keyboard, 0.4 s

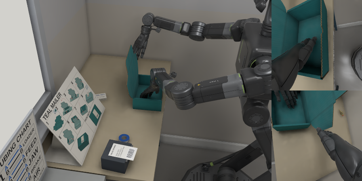R 72 928 1686, 30 93 23, -73 38 -57, 28, tips 55 104 75, 26 141 100, 4 153 102, -18 145 97, -39 120 89. L 121 1053 1329, 14 94 -31, 38 -34 -86, 29, tips 55 -104 74, 26 -143 97, 5 -153 102, -17 -144 97, -40 -123 85. Base. Camera 1901, 0 59 81, 100 -1 0

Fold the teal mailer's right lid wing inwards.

R> d45 r1 s26 e2 L> d1 x15 middle -1 -2 0
